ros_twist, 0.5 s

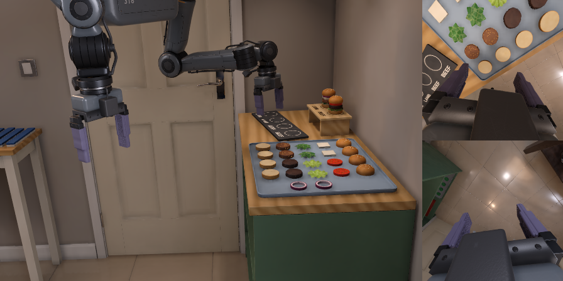R 352 -402 1158, 0 0 -100, 0 -100 0, 94. L 258 387 1045, 8 1 -100, -15 -99 -2, 94. Base. Camera 1095 -907 1460, -62 71 -33, 76 64 -6

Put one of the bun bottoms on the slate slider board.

right_twist: {linear: {x: 0.000, y: 0.000, z: 0.000}, angular: {x: 0.00, y: 0.00, z: 0.00}}
right_gripper: {position: 0.094}
left_twist: {linear: {x: -0.097, y: 0.060, z: -0.008}, angular: {x: -0.03, y: 0.13, z: 0.22}}
left_gripper: {position: 0.094}
cmd_vel: {linear: {x: 0.000, y: 0.000}, angular: {z: 0.000}}
